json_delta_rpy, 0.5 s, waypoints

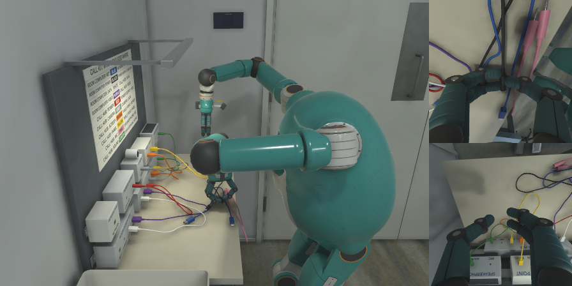R 402 -326 192, 4 0 -100, -1 100 0, 21, tips 0 -19 145, 12 19 147, -12 19 147. L 340 -44 18, -1 4 -100, -97 -24 0, 4, tips 0 14 129, 12 -6 131, -12 -6 131. Base. Camera 339 1010 682, 2 -93 -38, -100 -2 -1

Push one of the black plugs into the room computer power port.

{"right": {"position": {"x": -0.1, "y": 0.1, "z": 0.1}, "thumb": {"thumb_x": 0.0, "thumb_y": 0.1, "thumb_z": 0.0}, "index": {"index_x": 0.0, "index_y": 0.1, "index_z": 0.0}, "middle": {"middle_x": 0.0, "middle_y": -0.3, "middle_z": -0.1}}, "left": {"position": {"x": 33.6, "y": 29.4, "z": 68.0}, "rotation": {"roll": 0.4, "pitch": 0.0, "yaw": -22.3}, "grip": 0.00, "thumb": {"thumb_x": 0.0, "thumb_y": -21.9, "thumb_z": -15.9}, "index": {"index_x": 0.0, "index_y": 18.9, "index_z": -12.5}, "middle": {"middle_x": 0.0, "middle_y": 19.1, "middle_z": -12.9}}, "base": {"forward": 0.2, "left": 0.0, "turn_left": 0.0}}
